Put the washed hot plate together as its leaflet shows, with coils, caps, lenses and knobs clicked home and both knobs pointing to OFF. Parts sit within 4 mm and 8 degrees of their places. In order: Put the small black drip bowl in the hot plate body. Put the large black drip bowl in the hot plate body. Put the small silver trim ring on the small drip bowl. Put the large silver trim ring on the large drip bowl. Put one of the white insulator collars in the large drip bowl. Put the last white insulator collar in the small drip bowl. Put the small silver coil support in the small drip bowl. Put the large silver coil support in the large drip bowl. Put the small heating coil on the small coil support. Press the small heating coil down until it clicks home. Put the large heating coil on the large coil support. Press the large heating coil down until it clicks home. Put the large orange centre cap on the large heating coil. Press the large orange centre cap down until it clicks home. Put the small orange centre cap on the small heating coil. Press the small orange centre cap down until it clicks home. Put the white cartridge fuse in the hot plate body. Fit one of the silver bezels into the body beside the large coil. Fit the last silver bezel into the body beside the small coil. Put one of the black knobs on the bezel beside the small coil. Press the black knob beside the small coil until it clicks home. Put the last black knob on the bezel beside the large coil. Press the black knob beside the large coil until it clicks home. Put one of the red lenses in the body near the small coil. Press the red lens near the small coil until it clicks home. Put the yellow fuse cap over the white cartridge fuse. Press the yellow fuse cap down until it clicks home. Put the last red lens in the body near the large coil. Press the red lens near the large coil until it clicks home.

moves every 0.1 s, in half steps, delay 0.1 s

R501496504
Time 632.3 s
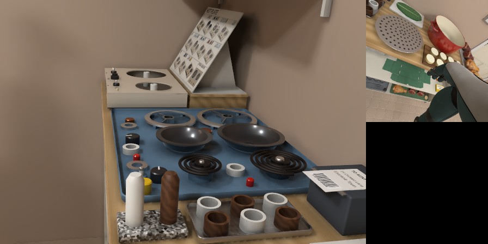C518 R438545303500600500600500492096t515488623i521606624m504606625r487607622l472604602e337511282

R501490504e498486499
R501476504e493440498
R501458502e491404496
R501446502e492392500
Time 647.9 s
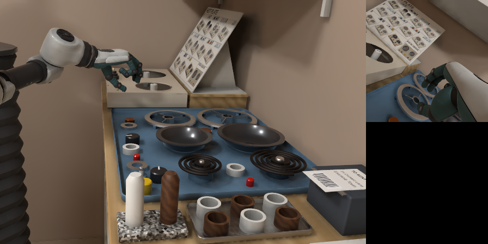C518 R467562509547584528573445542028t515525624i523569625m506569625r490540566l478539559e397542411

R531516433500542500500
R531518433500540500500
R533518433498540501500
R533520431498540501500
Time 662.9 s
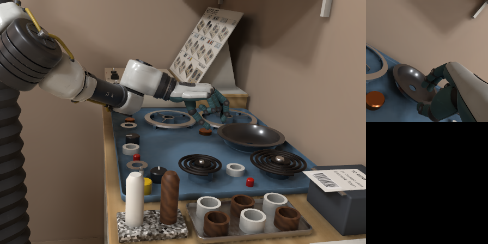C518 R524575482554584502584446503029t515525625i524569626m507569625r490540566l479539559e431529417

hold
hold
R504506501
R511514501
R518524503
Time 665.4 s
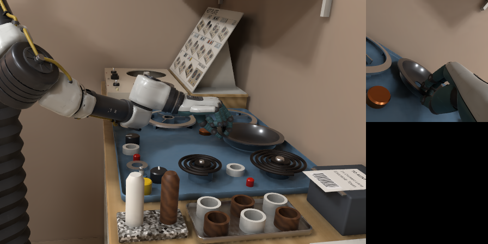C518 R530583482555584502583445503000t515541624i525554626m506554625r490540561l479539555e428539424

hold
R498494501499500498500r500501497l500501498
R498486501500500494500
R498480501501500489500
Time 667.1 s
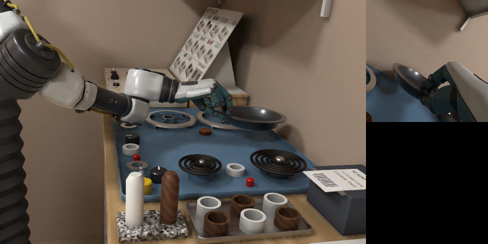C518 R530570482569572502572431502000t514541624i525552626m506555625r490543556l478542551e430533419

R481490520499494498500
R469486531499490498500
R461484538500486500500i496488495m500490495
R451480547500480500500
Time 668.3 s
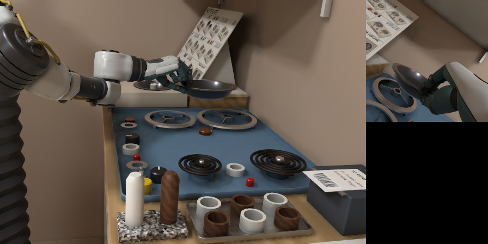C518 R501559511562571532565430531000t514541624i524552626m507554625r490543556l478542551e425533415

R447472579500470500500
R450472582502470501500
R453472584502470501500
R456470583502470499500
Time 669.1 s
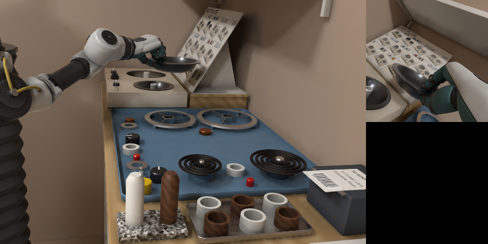C518 R482549543544571555549430552000t514540624i524552626m507554625r490543556l478542551e408559443

R472472595500468500500
R477472596500470500500
R479474597500470500500
R482476598500470500500
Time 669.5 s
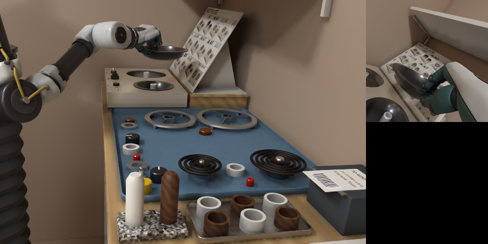C518 R476544562532571563537430561000t514540624i524552626m507554625r490543556l478542551e408563465

R482480600500468500500
R485488602500470500500
R485498604500470500500
R487518601501470502500
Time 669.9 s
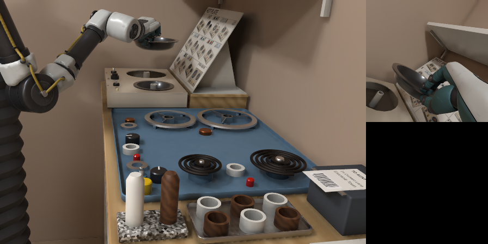C518 R472541583518570569523429567000t515540624i524552626m507554625r490543556l478542551e412561485

R489538594501470502500
R494562576501472502500
R501576556500474500500
R507580531498478501500
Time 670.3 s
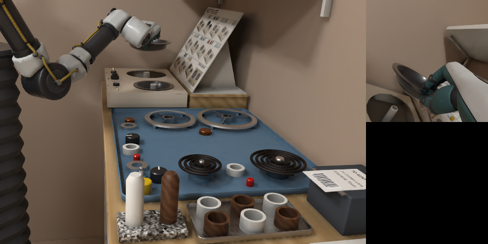C518 R469549601502570571510429569000t515540624i524552626m507554625r490543556l478542551e416556495

R510572514498482501500
R509560504498488501500
R504544499500494500500
R499524498
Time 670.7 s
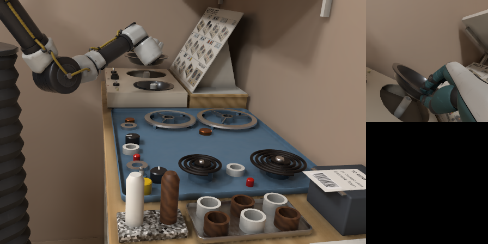C518 R471562605494570571502429571000t515540624i524552626m507554625r490543556l478542551e421554496

R498508499500498500500
R498500499
hold
hold
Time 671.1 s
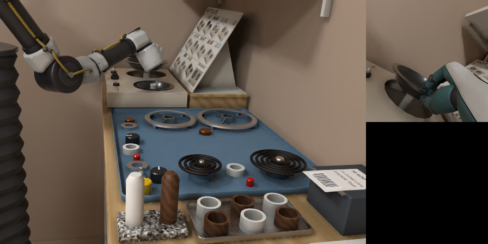C518 R471565605493570571501429571000t515540624i524552626m507554625r490543556l478542551e422553495

hold
hold
R496494499
hold
hold
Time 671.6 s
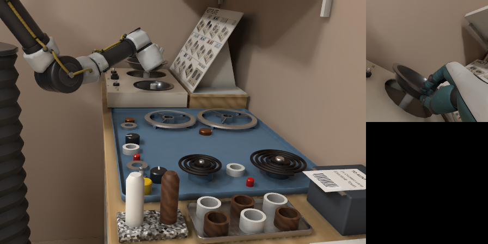C518 R471565604493570571502429571000t515540624i524552626m507554625r490543556l478542551e422553495

hold
R499506498
R502514499502502499500
R502514499
R498510501
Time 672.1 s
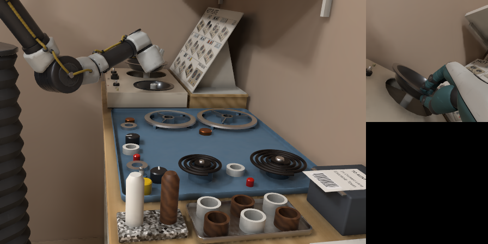C518 R471567604494570571502429570000t515540624i524552626m507554625r490543556l478542551e422554495

R496506499
R496506499
R498506501496500501500
R498506501492500500500
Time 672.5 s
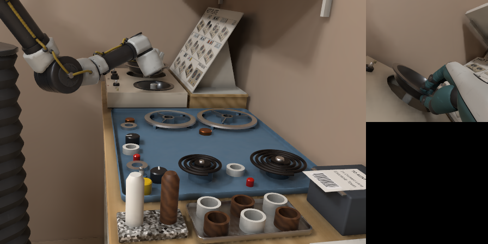C518 R471569604494570571502429570000t515540624i524552626m507554625r490543556l478542551e422554495

R497504505487500499500
R496504507483500498500
R497504505487500499500
R496506501494500500500t503516494i497489495m499489494
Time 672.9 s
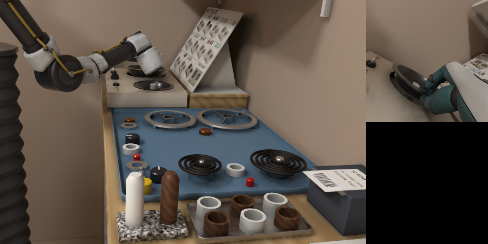C518 R471571605494576564502436577000t515540624i524552626m507554625r490543556l478542551e421553499

R498504499
hold
hold
hold
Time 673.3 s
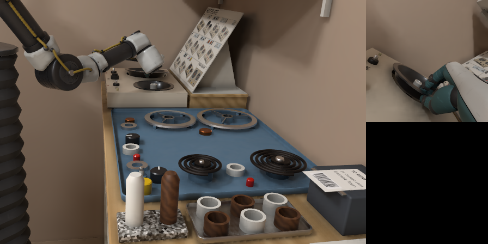C518 R471573605494577563502437578000t515540624i523552626m507554625r490543556l478542551e421553499

R496494501t502508497i499494497m499495497
R497494503t500501500i500500501m500499500
R497492503t500498500i500502500m500502500
R498492501t500499500i499501500m500501500
R498490499t500498500i499502499m500503500
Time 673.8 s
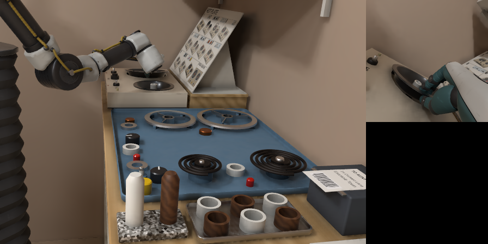C518 R471572606494577563502437578002t514537624i523554627m507555625r490543556l478542551e421552499

R497490497t501496499i500508499m500506500r500500501l500500501
R498492492t501491499i501516498m500509500r500498504l500498503
R497494488t501490499i501514498r500499503l501497504
R498494486t501491500i501507499r500498506l501499503
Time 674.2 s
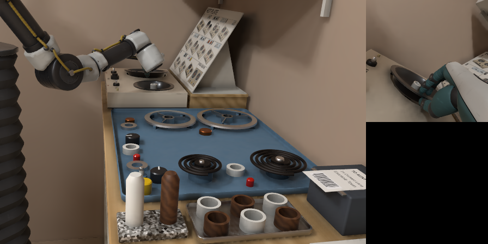C518 R471571605494577563502437578017t515530624i523562625m507563625r490542558l478541553e421553498

R498494484t500494500m499502500r500500504l501498503
R497490482r500500504l501498503
R497482482t500493501i500502501m500503500r500500502l501499503
R498470484498502499500t500497501m500503500r500500502
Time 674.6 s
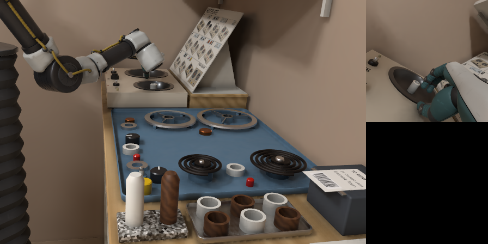C518 R471570602494577563502437578027t515524624i524566625m506566625r490541563l479538557e421554495

R497464480496506499500t500502500r500500502
R498468463492516500500t500504500l500500501
R499476444487528499500r500499501l500500501
R499484430484534500500r500499501
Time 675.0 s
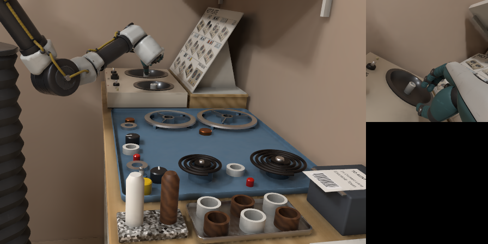C518 R472565596499580560508440580029t515524624i524568626m506568625r490541565l479539558e417557490

R499490428484534500500l500501501
R501498427482534503500
R501504429483534505500
R501506427483536505500
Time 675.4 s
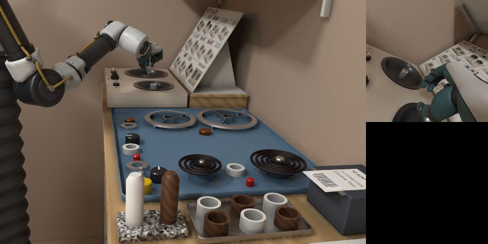C518 R473564581511586549528450582028t515525624i524568626m506568625r490540566l479539560e409562483

R501506429483536505500
R501506429483534507500
R503506429483534507500
R505508428484534509500
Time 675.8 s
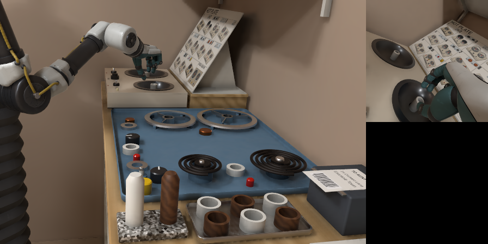C518 R474565566517592536549460578028t515525624i524568626m506568625r490540566l479539560e403564478

R503508429484534509500
R503508429484534511500
R503508429486534510500
R505506430487534512500
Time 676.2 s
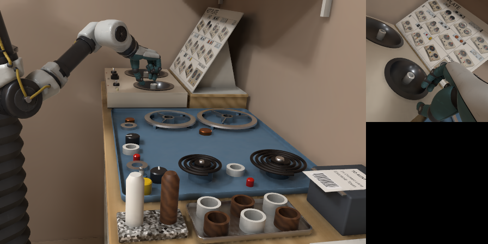C518 R475567551518596522568472567028t515525624i524568626m506568625r490540566l479539560e401565472

R505508430487534512500
R505506430487534514500
R503508429487534514500
R505510428489534513500
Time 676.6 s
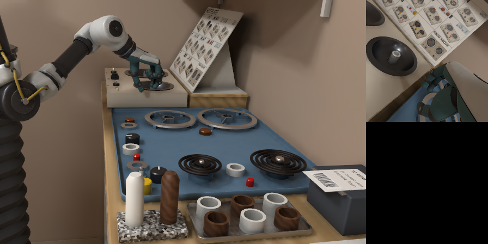C518 R477569536513599510585483551028t515525624i524568626m506568625r490540566l479539560e404564465

R505512430492534515500
R506518432492534515500
R505524436492532515500
R504530455495524512500
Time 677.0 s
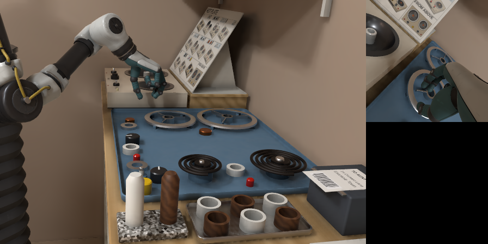C518 R478573521505600502595495530028t515525624i524568626m506568625r490540566l479539560e409562455

R501530475496516509500
R500520492
hold
hold
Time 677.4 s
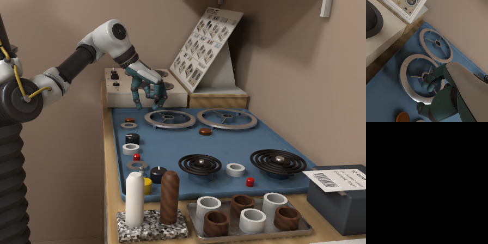C518 R479578516500600500598500520028t515525624i524568626m506568625r490540566l479539560e410561452

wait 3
R499498502
R499498504
hold
hold
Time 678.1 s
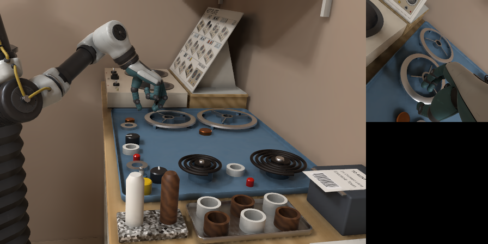C518 R479578516500600500598500521028t515525624i524568626m506568625r490540566l479539560e410561452

hold
R501508502
R500520500499502498500
R500526500
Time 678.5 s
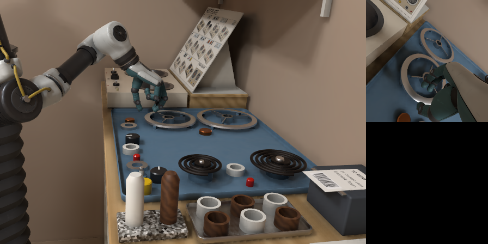C518 R479580516500600500598500520028t515525624i524568626m506568625r490540566l479539560e409561452

R498524501
R499520502
R499516502t500504500i500494500m500495500
R499510502
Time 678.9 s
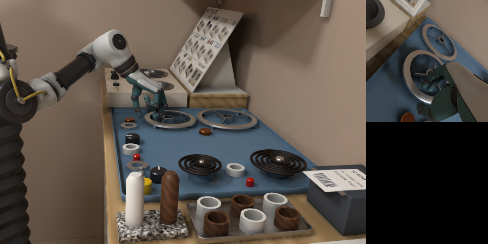C518 R479585516500600500598500520027t515526624i524567626m506568625r490540566l479539560e406562452

R498506501t500504500i500493499m500495500
Rt500504500i500493499m500495500
Rm500495500
Rt499504500i500496500m500495500
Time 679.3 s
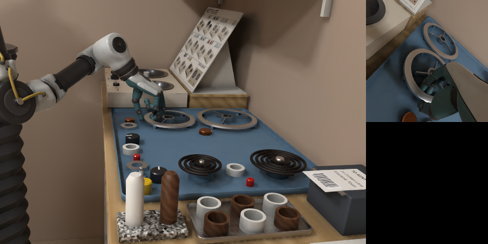C518 R479586516500600500598500520015t515530624i524559625m506560625r490540566l479539560e406562452

R499498502t499499500i500501500m500495500
Rt500503499i499499499m500499499
Rt501508498i499497499m500498498r500500498l500500499
Rt501513497i499495499m500497498r500500497l500500497
Rt501512497i499495499m500495498l501500497
Ri499494498r500500497
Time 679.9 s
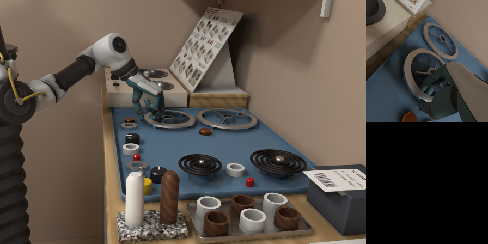C518 R479586516500600500598500520013t515531624i524559625m507559625r490540564l479539558e406562452

Rm499494498r500500497l501501498
Rl500500498
Ri499494498r500500497l500500498
R498496501l500500498
R498490501r500501497l500501498
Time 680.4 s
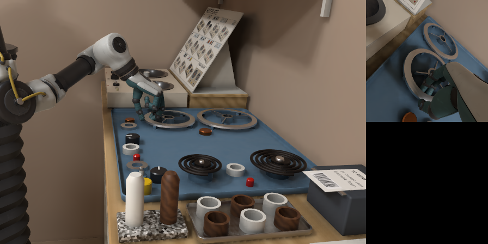C518 R479586516500600500598500520012t515531624i523558625m506559625r490540560l479540554e406562452

R498482501501500498500
R499476502r500501498l500501498
R499474502501500496500
R499470502
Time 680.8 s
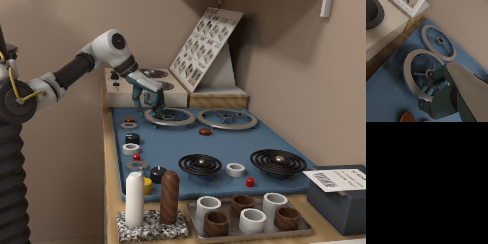C518 R479583516502600501598498520012t515531624i523558625m506559625r490541557l478541552e407562452

R496470501r499501499l500501499
R498472501499500498500
R499478502
R499486502r500502499
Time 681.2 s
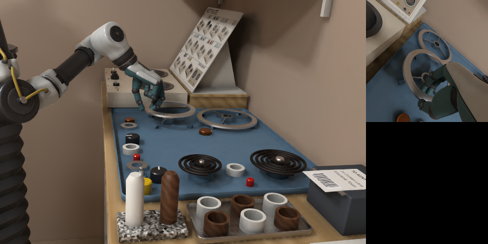C518 R479578516503600501598497520012t515531624i523558625m506559625r490542556l478542551e408562453

hold
hold
hold
R498484501499496498500
R498472501499492498500
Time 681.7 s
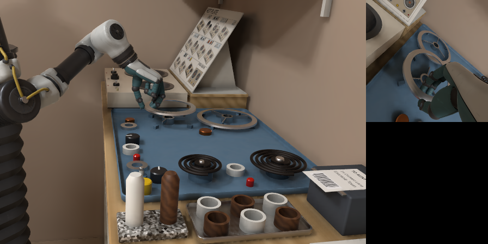C518 R479577516503600501598497520012t515531624i523558625m506559625r490543556l478542551e409561452

R496462509500484500500
R494462522500478500500
R489464542500470500500
R485472558500466500500
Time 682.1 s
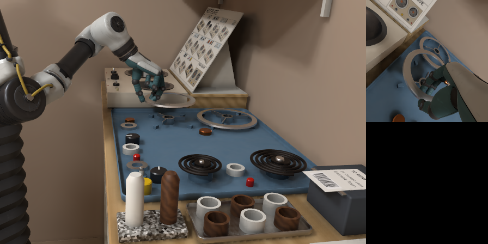C518 R478570519504600501595496532012t515531624i523558625m506559625r490543556l478542551e413560454

R484480569500462500500
R484484571500462500500
R484486571500462500500
R486486570500462500500
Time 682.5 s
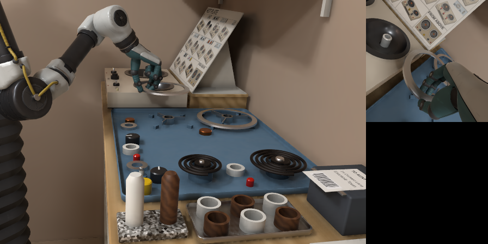C518 R475567532503600501584497555012t515531624i523558625m506559625r490543556l478542551e411562467

R488486570500462500500
R489486572500462500500
R489488572502462499500
R491492571502464499500
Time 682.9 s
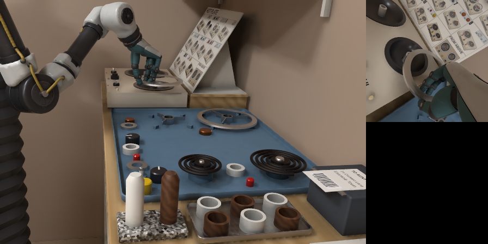C518 R473565546502600502566497575012t515531624i523558625m506559625r490543556l478542551e412561481

R492500562500470500500
R494508552500476500500
R495518533502482499500
R497522513502490499500
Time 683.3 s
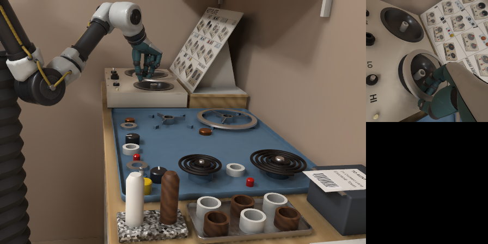C518 R472566558502600502550497587012t515531624i523558625m506559625r490543556l478542551e412560489

R499514502
hold
hold
hold
